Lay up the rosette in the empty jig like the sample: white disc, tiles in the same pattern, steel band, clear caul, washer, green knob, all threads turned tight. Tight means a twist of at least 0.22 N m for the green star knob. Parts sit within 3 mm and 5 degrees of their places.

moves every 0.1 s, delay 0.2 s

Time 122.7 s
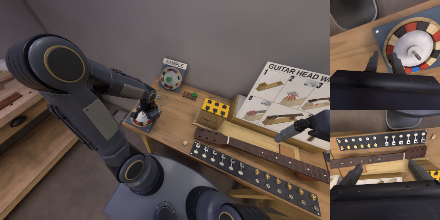C555 R598586275500600500410500544110e581539199 L484653335500600500434500575030e450535297

L548498469499502499500
L548500469499502500500
L548501469
L547502469500501499500
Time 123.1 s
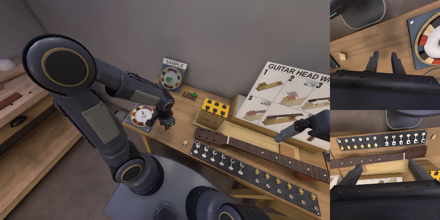C555 R598586275500600500410500544110e581539199 L504650322500600500436500577030e455534297

L544505471500502499500
L540509474
L528512482499501499500
L515513490
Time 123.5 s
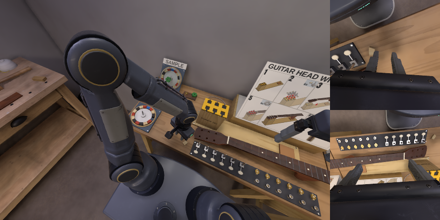C555 R598586275500600500410500544110e581539199 L524652310500600501438499578030e470534300

L506508496
hold
hold
hold
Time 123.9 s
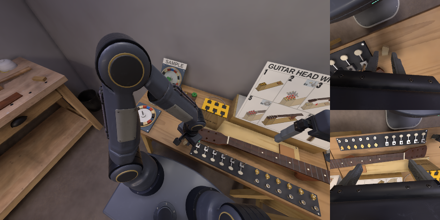C555 R598586275500600500410500544110e581539199 L530656306500600500438500579030e481536301

hold
L499506499
L499512499500499500500
L499513499
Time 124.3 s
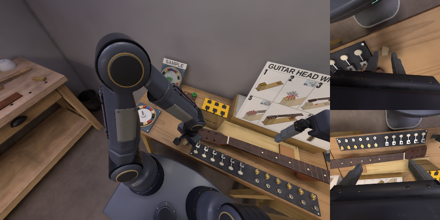C555 R598586275500600500410500544110e581539199 L530657306501600500438500579030e481536301

L498511499500499500470
L499506499
hold
L499499500
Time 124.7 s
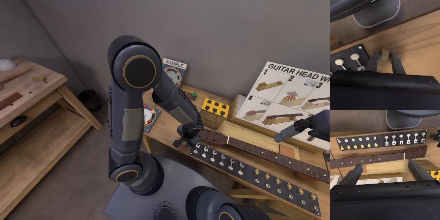C555 R598586275500600500410500544110e581539199 L530662306500600500437500578030e486538302

hold
hold
L499499499
L499492499
L498484501
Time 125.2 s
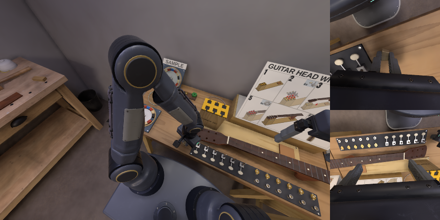C555 R598586275500600500410500544110e581539199 L530662306500600500437500578017e487538302

L489475508500497500500
L478471516500494500500
L466477525500491500500
L457487532500489501500
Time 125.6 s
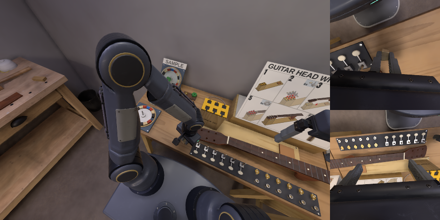C555 R598586275500600500410500544110e581539199 L528656307500600500436500577017e479536301

L453494534500488501500
L452498536501488500500
L451500536501488500500
L452502535500488501500
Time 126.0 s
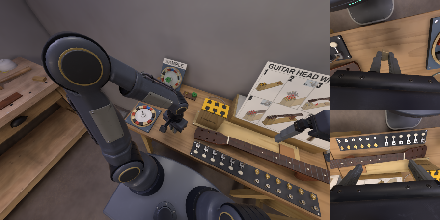C555 R598586275500600500410500544110e581539199 L511649320500600499425501566017e460534298

L457505533500489501500
L461508530501490501500
L471511521501492501500
L483513513501495500500
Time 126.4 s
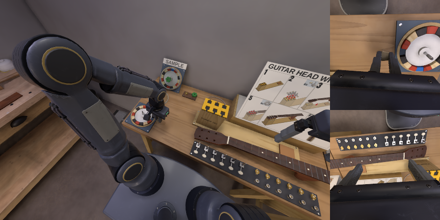C555 R598586275500600500410500544110e581539199 L491650336501600499414501551017e452535297

L493508505
L498503501
hold
hold
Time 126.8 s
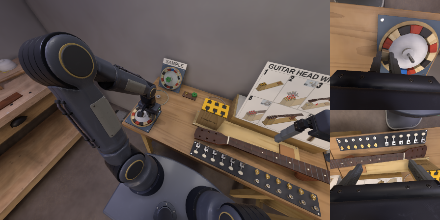C555 R598586275500600500410500544110e581539199 L482654342501600500410501544017e453536300

L501500499
L501502499
L500503499
L500504499
L500505499
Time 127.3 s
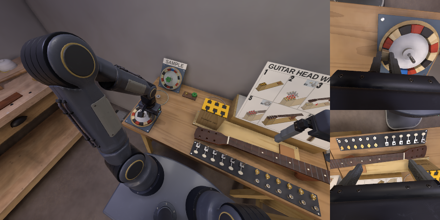C555 R598586275500600500410500544110e581539199 L482655342500600500410500544017e453536301

L499506499
L499507499
L500506499500500500513
L500503500
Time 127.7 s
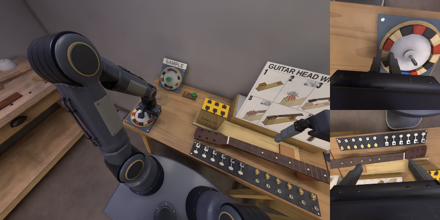C555 R598586275500600500410500544110e581539199 L482657342500600500410500544017e455537303

hold
hold
L500498499
L500492499
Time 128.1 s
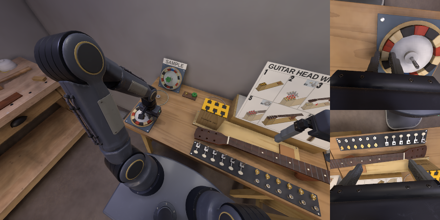C555 R598586275500600500410500544110e581539199 L482659342500600500410500544030e456537304

L499485499
L499483499
L500484499
L500490499
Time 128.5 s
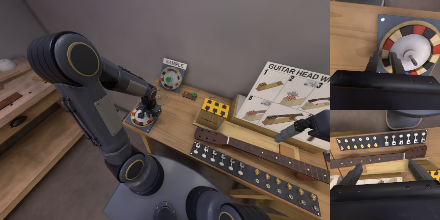C555 R598586275500600500410500544110e581539199 L482657342500600500410500544030e454536301

hold
hold
L512495506500501500488
L527490512500502500500
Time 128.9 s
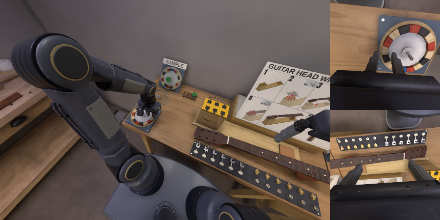C555 R598586275500600500410500544110e581539199 L482652342500600500410500544030e451536298

L541491518500504500500
L551494523500505500500e536505523
L555497525500504500500
L556498525500504500500
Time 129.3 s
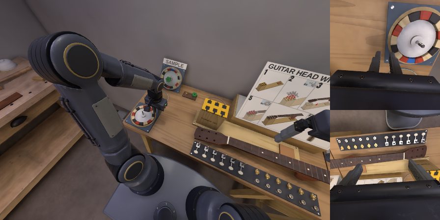C555 R598586275500600500410500544110e581539199 L493649347500600500412500547018e457536303

L555498524500505500500
L555499524500505499500
L555499525501505499500
L555500525501505500500
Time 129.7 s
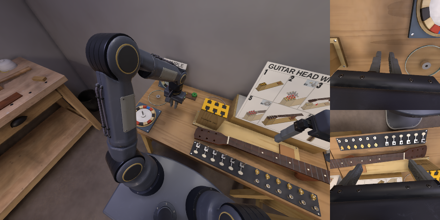C555 R598586275500600500410500544110e581539199 L518648359499600499415500553018e475541314

L555501525501504500500
L554502524500504499500
L551503523500505499500
L549507523501504499500
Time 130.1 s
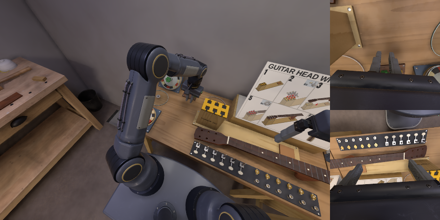C555 R598586275500600500410500544110e581539199 L543648370499600500419499559018e493552323

L546512522501504499500
L539516519501503499500
L525517513501502499500
L512516506
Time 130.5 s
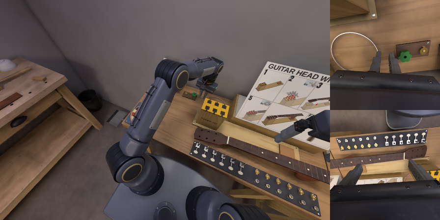C555 R598586275500600500410500544110e580539199 L565652380500600499423500564018e509570330

L503508502
hold
hold
hold
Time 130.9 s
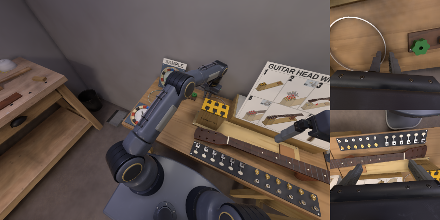C555 R598586275500600500410500544110e580539199 L572658383500600500425500566018e516581332

hold
hold
hold
L498499500
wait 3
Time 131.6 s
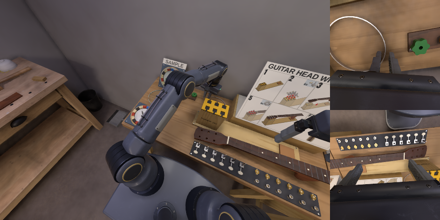C555 R598586275500600500410500544110e580539199 L572658383500600500424500566018e516580332

L499505499
L499510499
L498511499
L498509499500500500482
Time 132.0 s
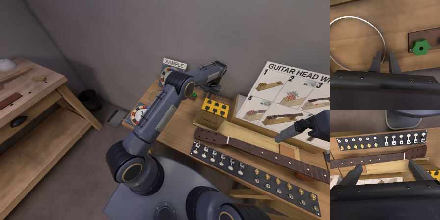C555 R598586275500600500410500544110e581539199 L572660383500600500425500566018e516580332

L499505499
hold
hold
L499498499
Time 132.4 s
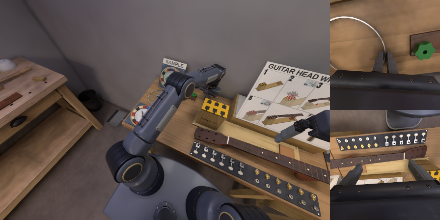C555 R598586275500600500410500544110e580539199 L572663383500600500425500566002e516582333

L499492499
L499482499
L499467499
L499455500
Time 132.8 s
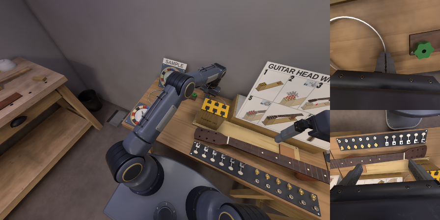C555 R598586275500600500410500544110e580539199 L572661383500600500424500566002e516581332

L499445500
L497443499
L491442498
L483444496
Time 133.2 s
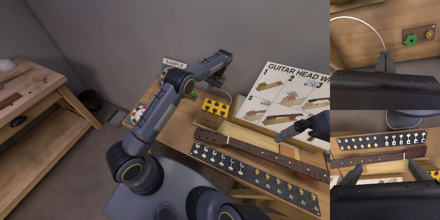C555 R598586275500600500410500544110e580539199 L572640383500600500424500566002e515576330

L469455493
L456466491
L446481490
L442494489
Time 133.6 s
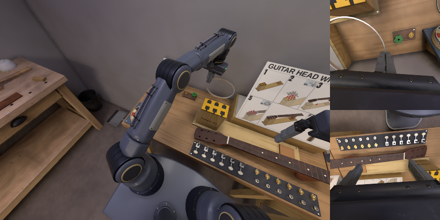C555 R598586275500600500410500544110e580539199 L562619381500600500425500566002e508565327

L442501489
L442503489
L442504489
L442503488
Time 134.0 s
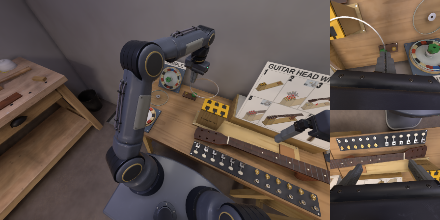C555 R598586275500600500410500544110e581539199 L538617377500600500425500566002e487548320

L441503488
L442504489
L442504489
L443504488
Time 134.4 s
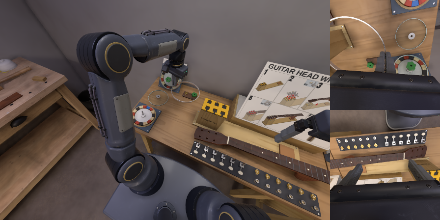C555 R598586275500600500410500544110e581539199 L512619372500600500425500566002e469540312

L442504488
L442504489
L443506489
L445509489
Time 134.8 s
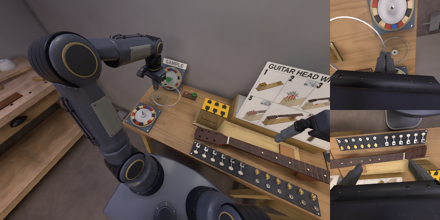C555 R598586275500600500410500544110e581539199 L486621367501600500425500566002e454536302

L449516489
L456525491
L466533493
L476539495
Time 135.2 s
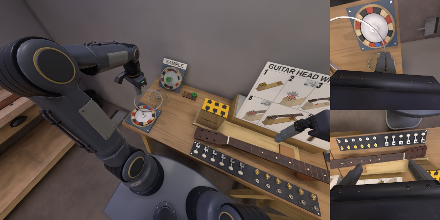C555 R598586275500600500410500544110e581539199 L463627363501600500424500566002e446536294

L487541497
L493541498
L497535498
L499526499
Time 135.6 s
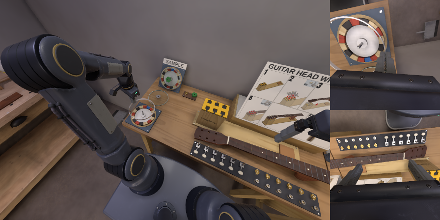C555 R598586275500600500410500544110e581539199 L455642361500600500424501566002e446537299

L500512499
L500503499
hold
hold
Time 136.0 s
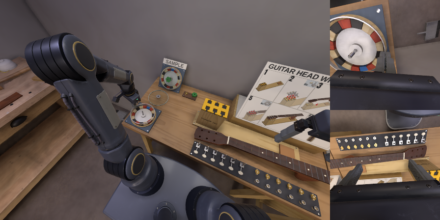C555 R598586275500600500410500544110e581539199 L454654361500600500425500566002e449539306

hold
hold
hold
L501499499
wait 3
L500503498501500501500
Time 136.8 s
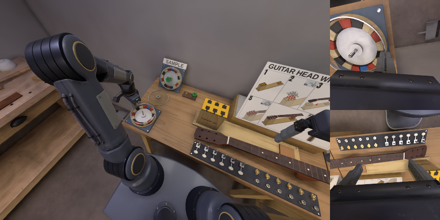C555 R598586275500600500410500544110e581539199 L454654361500600500424500566002e449539307

L500506498503500503500
L500506499
L500503499
L499503499
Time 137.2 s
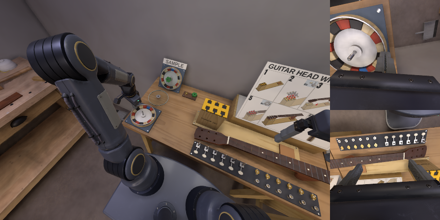C555 R598586275500600500410500544110e581539199 L454656361497600502425497566002e449539307

L500502499500500500512
hold
hold
hold
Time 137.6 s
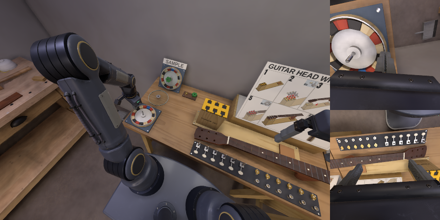C555 R598586275500600500410500544110e581539199 L454657361497600502425496566002e450540308

hold
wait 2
L499492499
L502485501500499500534
L513484510500495499500
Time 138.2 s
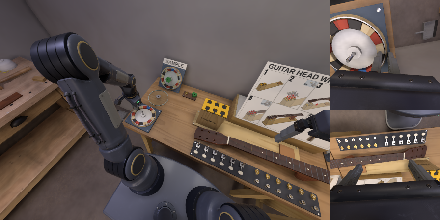C555 R598586275500600500410500544110e581539199 L454657361497600502425497566014e450540308

L526488519500489499500
L536493527500485499500
L541497530499483499500
L542500532499483499500
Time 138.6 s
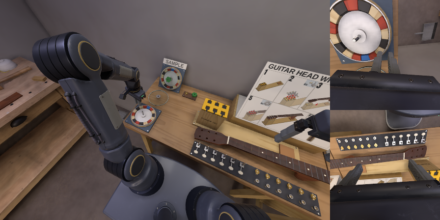C555 R598586275500600500410500544110e581539199 L462651367498600502417497556020e452539308

L540502530500483499500
L538503528500484499500
L536505526500485499500
L525508518500490499500
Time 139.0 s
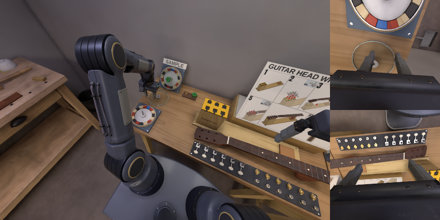C555 R598586275500600500410500544110e581539199 L480652381499600500405499533048e463544319

L514510511500494499500
L505506505
hold
L500499499
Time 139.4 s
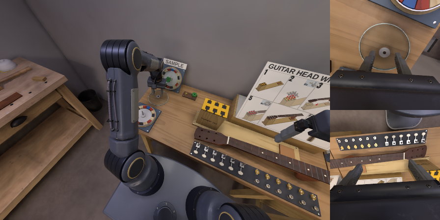C555 R598586275500600500410500544110e581539199 L490655388499600499402500519048e472550327

hold
L500500499
L499506499e505502502
L499513499
L499514500
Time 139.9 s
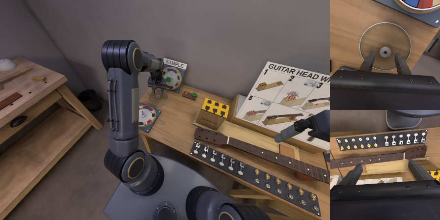C555 R598586275500600500410500544110e581539199 L490656388500600500402500520048e472551328

L499512500500500500460
L499507499501499500460
L500502499501500499460
hold
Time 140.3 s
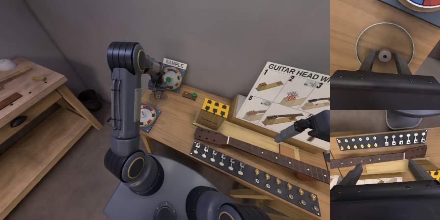C555 R598586275500600500410500544110e581539199 L490662388500600500402500519048e474553330

L499499499500500500460
L499499499500499500471
L500498499
L500492499500500500500
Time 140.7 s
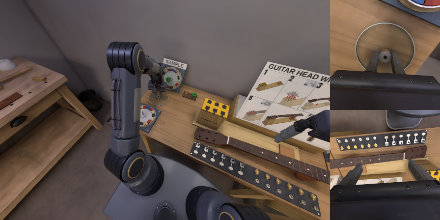C555 R598586275500600500410500544110e581539199 L490662388500600500402500519029e474553330

L499482498
L496470493
L492462485
L484467471
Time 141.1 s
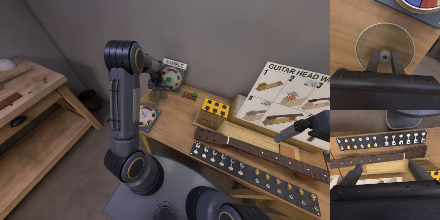C555 R598586275500600500410500544110e581539199 L490657388500600500402500519028e473551328

L476476458
L473486452
L472493450
L472498450
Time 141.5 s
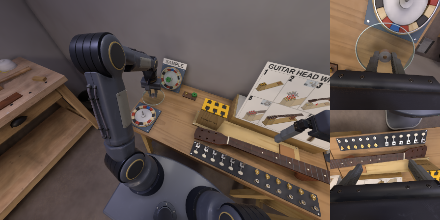C555 R598586275500600500410500544110e581539199 L482644374501600501402501519028e464541314

L475500454
L481503464
L487505476
L493504488
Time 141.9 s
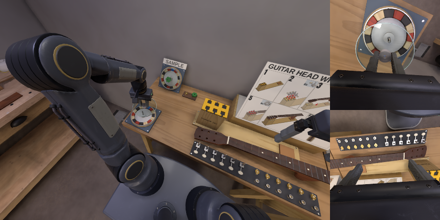C555 R598586275500600500410500544110e581539199 L471644353501600501402501519028e451535297

hold
hold
hold
L499501500
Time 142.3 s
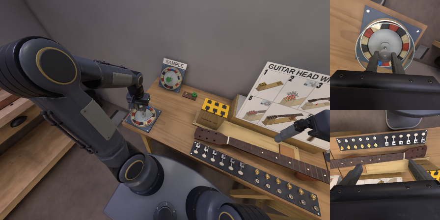C555 R598586275500600500410500544110e581539199 L468645349501600500402500519028e447535293

L499503500
L500504499
L500505499
L500510499
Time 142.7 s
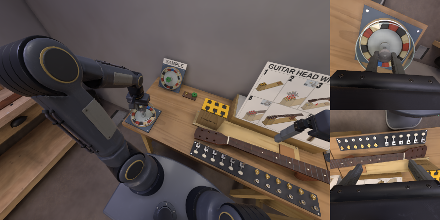C555 R598586275500600500410500544110e581539199 L468646349500600500402500519028e448535294

L500515499
L500518500
L500517500500500500519
L499509499
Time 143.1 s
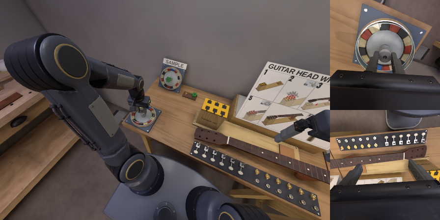C555 R598586275500600500410500544110e581539199 L468652349500600500402500519028e450536298

L499502499
hold
hold
hold
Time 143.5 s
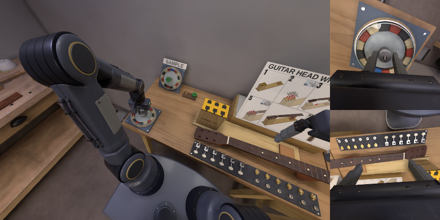C555 R598586275500600500410500544110e581539199 L468656349500600500402500519042e452536301

L500498499
L500489499
L500477499500500500487
L502466501
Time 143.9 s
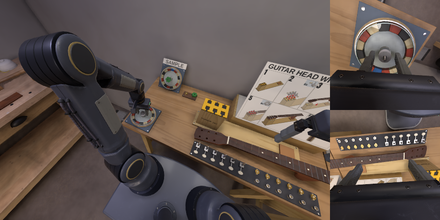C555 R598586275500600500410500544110e581539199 L468655349500600500402500519047e452536301

L508463504501499500500
L525476513502497500500
L541495521502496501500
L550504526502495501500
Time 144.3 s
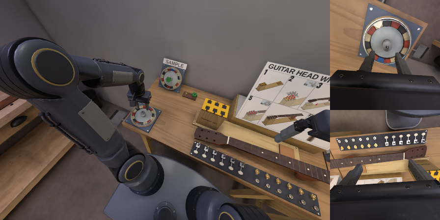C555 R598586275500600500410500544110e581539200 L471641351501600501402500518042e447535293

L551505527503495500500
L549505527503495499500
L550506526503495499500
L550506526503495499500
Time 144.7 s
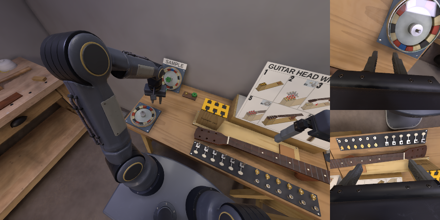C555 R598586275500600500410500544110e581539199 L492642362499600504401499510034e459536303

L549505526503495499500e541514518
L548505526504495499500e541516517
L548505526504495499500
L549505526503495499500
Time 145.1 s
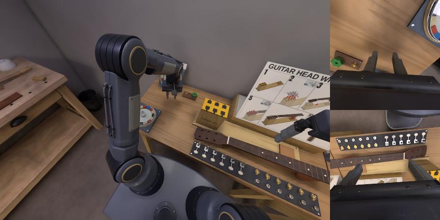C555 R598586275500600500410500544110e581539199 L514645374499600508400499502034e477541314

L547506526503495499500
L538511528503496499500
L525517529
L511518524501499499500
